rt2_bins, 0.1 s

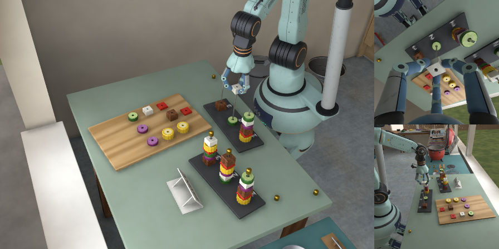R 270 119 189, -1 0 -100, 86 50 -1, 29, tips 0 -24 146, 17 10 145, -22 12 146. Base. Camera 927 1045 1054, -32 -65 -69, -90 43 2

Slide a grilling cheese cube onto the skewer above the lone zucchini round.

0 128 128 126 128 128 128 230 128 128 128 128 128 128 128 128 128 128 128 128
